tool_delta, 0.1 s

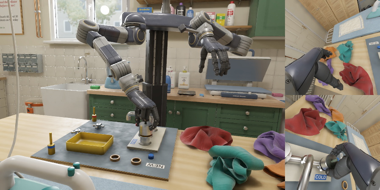R 19 255 731, 0 100 0, 84 0 -54, 46, tips 15 16 124, 23 77 125, 7 77 125, -9 40 61, -21 40 55. L 266 42 783, 0 100 0, -28 0 96, 96, tips 15 12 123, 21 -106 124, 4 -106 125, -13 -107 122, -28 -104 102. Base. Camera 352, 0 18 98, 100 -3 0

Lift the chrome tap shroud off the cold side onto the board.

R500499478500500500485t501515498i499492499m500494498r499500498l500500499 L500500500 B500500500
